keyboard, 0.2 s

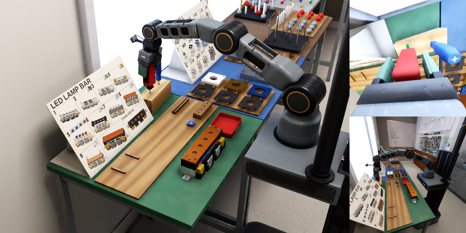R -116 845 1589, -17 98 12, 54 -1 84, 64. Base. Camera 1029, 0 56 83, 100 0 0

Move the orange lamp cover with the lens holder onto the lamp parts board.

> d7 r10 s5 j1
